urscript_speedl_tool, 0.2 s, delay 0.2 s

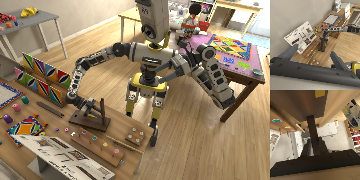R -146 746 548, 87 45 -22, 24 0 97, 25. L 137 382 509, -84 53 -13, 1 25 97, 110. Base. Camera 1659, 6 69 73, 100 -8 0

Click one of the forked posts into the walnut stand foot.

speedl(in_tool([-0.013, 0.001, -0.007, 0.00, 0.00, 0.00]), a=5) # right
rq_move(221) # right
speedl(in_tool([0.000, 0.000, 0.000, 0.00, 0.00, 0.00]), a=5) # left
rq_move(0) # left
set_base([0.000, 0.000, 0.00])
